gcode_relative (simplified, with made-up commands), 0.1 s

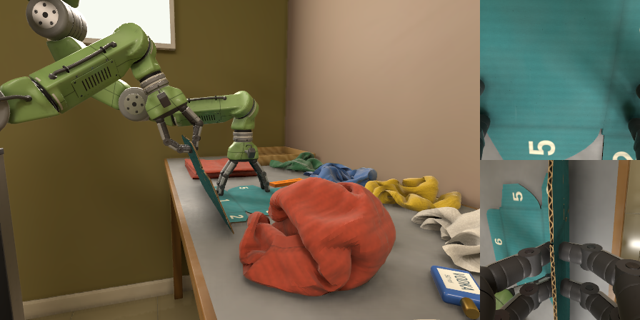R 406 -92 166, 46 -1 -89, -89 3 -46, 0, tips 18 -8 143, 18 5 142, -18 5 142, -18 -8 143. L 583 43 15, 0 0 -100, -100 3 0, 126, tips 18 74 146, 18 -74 147, -18 -74 146, -18 74 146. Base. Camera 319 -768 241, 30 94 -16, 95 -30 0

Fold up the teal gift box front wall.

T1 G91 G1 X17.2 Y-0.3 Z3.5 A0.1 B3.5 C0.0 S0.0
T2 G91 G1 X0.0 Y0.0 Z0.0 A0.0 B0.0 C0.0 S118.0
